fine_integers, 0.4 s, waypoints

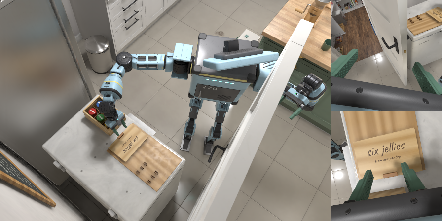R 420 -542 1016, 18 33 -93, 88 -47 1, 57. L 268 339 1285, 67 -55 -50, -74 -54 -39, 110. Base. Camera 1090 -185 2589, -48 -6 -88, -17 98 2
41975,-54238,101568,-24908,-15040,-4947,5671,26834,33891,128506,21993,-14423,15123,11000,0,0,0

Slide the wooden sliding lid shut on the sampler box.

40310,-56783,91062,-24976,-14925,-4918,6632,26847,33836,128497,21995,-14423,15115,11000,-8,-4,-2
